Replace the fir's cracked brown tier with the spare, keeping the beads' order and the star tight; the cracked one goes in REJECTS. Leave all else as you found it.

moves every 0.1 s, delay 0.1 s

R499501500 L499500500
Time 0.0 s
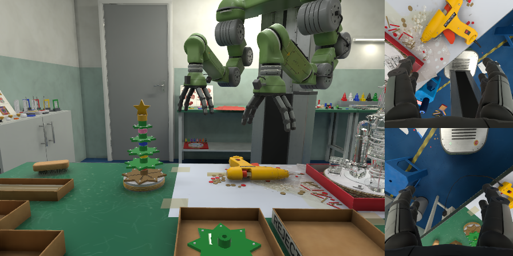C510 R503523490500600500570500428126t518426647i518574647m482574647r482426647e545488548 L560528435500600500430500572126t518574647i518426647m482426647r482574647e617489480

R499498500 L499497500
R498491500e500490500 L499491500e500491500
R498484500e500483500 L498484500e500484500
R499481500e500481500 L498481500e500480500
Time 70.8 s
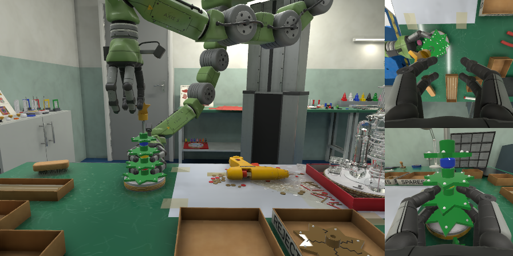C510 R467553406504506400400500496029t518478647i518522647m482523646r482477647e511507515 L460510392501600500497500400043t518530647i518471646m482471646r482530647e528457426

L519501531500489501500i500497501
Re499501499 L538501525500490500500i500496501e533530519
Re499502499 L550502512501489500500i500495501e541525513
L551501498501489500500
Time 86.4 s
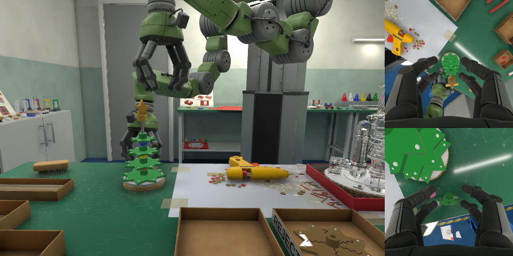C510 R459556429494597477403500525049t518467647i518533647m482533647r482467646e509496506 L483498387500600500419500442044t519530646i518470647m482470647r482530647e546455428

hold
hold
hold
Rt500505500i500495500m500495500r500505500
Rr500510500
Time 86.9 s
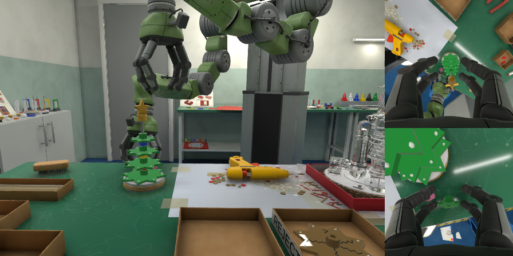C510 R459558429494597477403500525049t518468647i518533647m482533647r482467646e509497506 L483498388500600500419500442044t519530646i518470647m482470647r482530647e546455428

Rt500505500i500495500m500495500r500506501
Rt500505500i500495500m500495500r500504500
Rt500505500i500495500m500495500r500503500
Rt500501500i500498500m500498500
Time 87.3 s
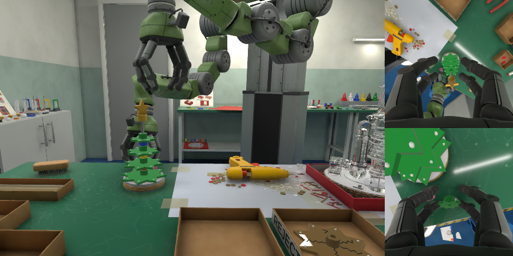C510 R459558429494597477403500525036t518474647i518526647m482527647r482474647e509497506 L483498388500600500419500442044t519530646i518470647m482470647r482530647e546455428

Rt500503498i500495498m500494498r500507498
Rt500502499r500507498
Rt500504499i500494499m500492498r500509498
hold
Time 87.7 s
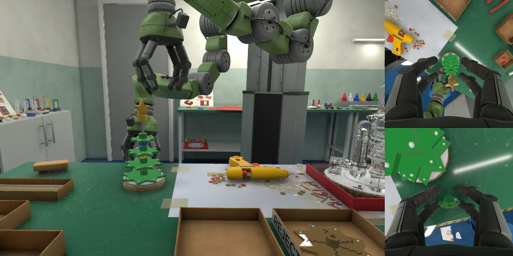C510 R459558429494597477403500525028t518478645i518521645m482526646r482475646e509497506 L483498388500600500419500442044t519530646i518470647m482470647r482530647e546455428

hold
hold
Rt500497501i500504501m500496500r500501500
R501497501r500502500
R501491503i500504501m500495500
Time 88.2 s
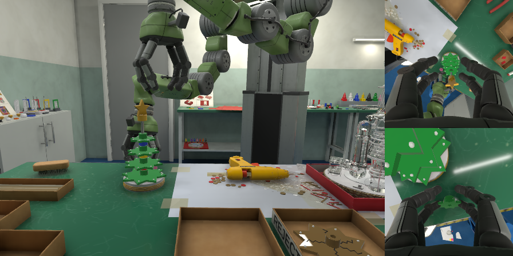C510 R459558429494597477403500525026t518478646i518520646m482527647r482475647e509497506 L483498388500600500419500442044t519530646i518470647m482470647r482530647e546455428

R501485504499500501500m500494500
R500481504497500501500r500504499
R497483502493499501500m500494499r500505499
R494489498487499503500m500493498
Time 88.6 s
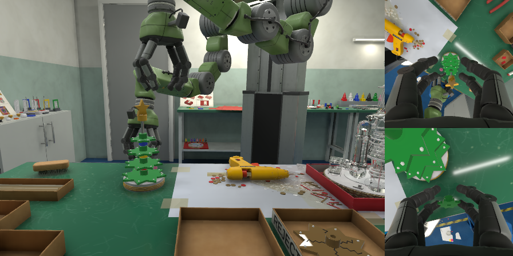C510 R459552430493596474403500525030t518477646i518522646m482525648r482474647e510496508 L483498387500600500419500442044t519530646i518470647m482470647r482530647e546455428

R491494495484500504500r500506499
R490497495482500504500m500493498r500507499
R490498494481500504500m500493498
R490499494481500505500r500508498
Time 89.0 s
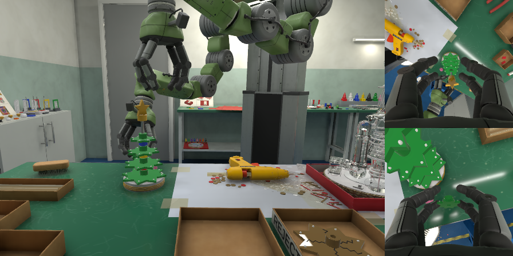C510 R455550427489587453403501524030t518477646i518523646m482525647r482474647e513499514 L483498388500600500419500442044t519530646i518470647m482470647r482530647e546455428

R490499494482500505500m500492498r500509498
R490499494482499505500
R490499494481499505500r500510497
R490499493481500504500
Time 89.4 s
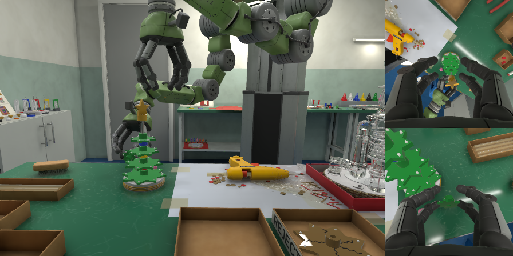C510 R450549424484572432403500523030t518477646i518523646m482525647r482474647e516503520 L483498388500600500419500442044t519530646i518470647m482470647r482530647e546455428

R490499493481500504500m500491497r500511497
R490498493481500505500
R490499494481500505500m500490497r500511497
R490499493482500505500
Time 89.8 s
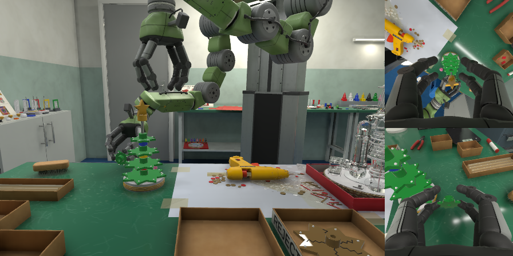C510 R446548420480550416403500523030t518477646i518523646m482525647r482475647e517506522 L483498388500600500419500442044t519530646i518470647m482470647r482530647e546455428

R490499493482499505500r500512497
R490499493481499505500m500489497
R490501494482500504500
R491503494484500504500r500513496
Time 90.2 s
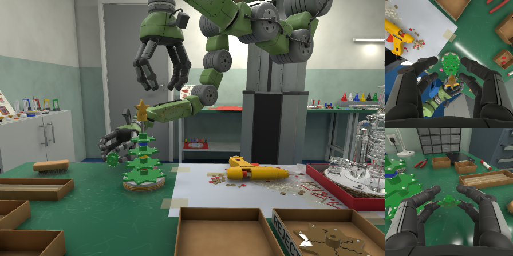C510 R441548417479525406402500522030t518477646i518523646m482525647r482475647e514509521 L483498388500600500419500442044t519530646i518470647m482470647r482530647e546455428

R494505496489500503500m500488497
R497507498494500502500
R500507500r500514496
Rm500487496
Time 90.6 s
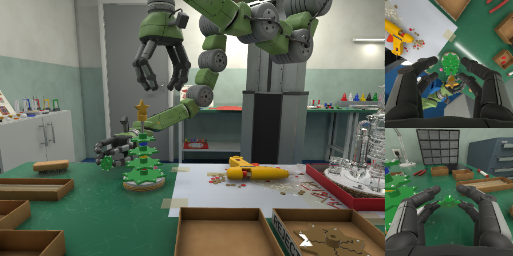C510 R438550415478512403402500522030t518477646i518523646m482525647r482475647e509510518 L483498388500600500419500442044t519530646i518470647m482470647r482530647e546455428

hold
Rm500486496
Rr500515496
R501501500m500486496
R501505500
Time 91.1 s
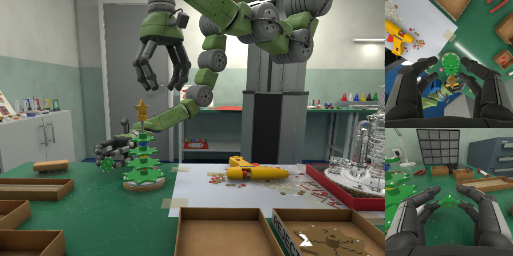C510 R439551416478512403402500522030t518477646i518523646m482525647r482475647e509510518 L483498388500600500419500442044t519530646i518470647m482470647r482530647e546455428

R501509501m500485496
R501510502r500516495
R502508504
R502505505m500484495
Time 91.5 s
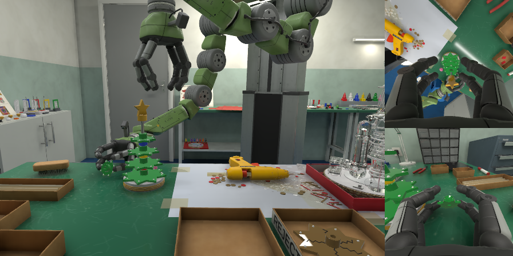C510 R439554416478512403402500522030t518477646i518523646m482525647r482475647e507510517 L483498388500600500419500442044t519530646i518470647m482470647r482530647e546455428

R502504506
R502505506r500517495
R502505505t500494500i500507500m500490496r500510496
Rt500489500i500511500m500496497r500504497
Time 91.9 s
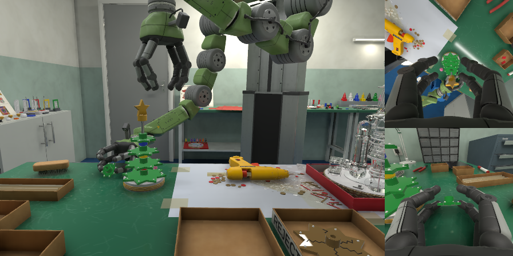C510 R439556418478512403402500522030t518477646i518523646m482525647r482476647e508510517 L483498388500600500419500442044t519530646i518470647m482470647r482530647e546455428

Ri500510500m500498497r500502497
Rm500499498r500501498
Rm500500499r500499499
Rm500502500r500498500
